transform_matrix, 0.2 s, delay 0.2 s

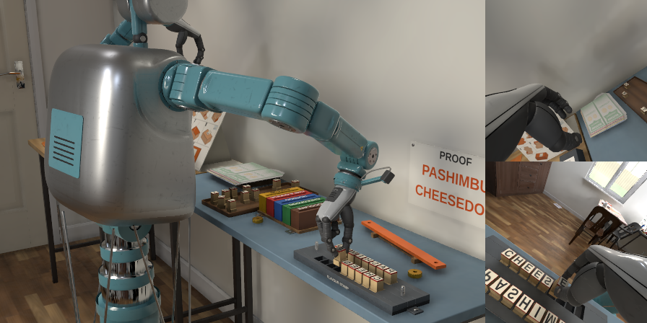R 238 -547 67, 4 -18 -98, -98 18 -7, 4, tips 16 34 124, 16 61 125, 6 45 63. L 412 250 429, 0 0 -100, -100 0 0, 39, tips 15 -19 124, 24 -74 125, 6 -74 125. Base. Camera -729 -1403 589, 61 75 -24, 77 -64 -3
right matrix: -0.187 -0.981 0.041 0.238 -0.967 0.177 -0.181 -0.547 0.170 -0.074 -0.983 0.067; gripper: 0.004; thumb: 0.016 0.034 0.124; index: 0.016 0.061 0.125; middle: 0.006 0.045 0.063
left matrix: -0.001 -1.000 -0.001 0.412 -1.000 0.001 0.000 0.250 0.000 0.001 -1.000 0.429; gripper: 0.039; thumb: 0.015 -0.019 0.124; index: 0.024 -0.074 0.125; middle: 0.006 -0.074 0.125
base: 0.000 0.000 0.000

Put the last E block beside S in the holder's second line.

right matrix: -0.194 -0.980 0.048 0.236 -0.967 0.183 -0.177 -0.547 0.164 -0.080 -0.983 0.053; gripper: 0.000; thumb: 0.018 0.051 0.118; index: 0.018 0.044 0.119; middle: 0.006 0.044 0.064
left index: 0.024 -0.073 0.126
